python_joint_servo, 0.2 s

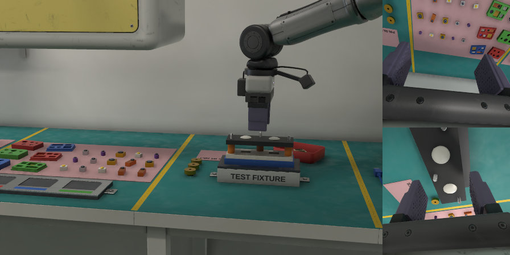R joints 81 49 -108 110 75 -69 -23, 460 -240 129, 0 0 -100, -100 4 0, 63. L joints 82 34 -82 116 85 -96 80, 448 106 295, 0 0 -100, 0 100 0, 94. Torso joints 401. Base. Camera -658 -294 369, 96 18 -22, 18 -98 0
right.servo_j([1.405, 0.859, -1.878, 1.914, 1.311, -1.204, -0.409])
right.gripper.move(0.063)
left.servo_j([1.423, 0.602, -1.424, 2.019, 1.488, -1.679, 1.404])
left.gripper.move(0.094)
torso.move(0.401)
base.move(0.000, 0.000, 0.000)

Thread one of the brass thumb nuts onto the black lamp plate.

right.servo_j([1.441, 0.827, -1.861, 1.915, 1.349, -1.238, -0.254])
right.gripper.move(0.038)
left.servo_j([1.423, 0.603, -1.424, 2.019, 1.487, -1.679, 1.403])
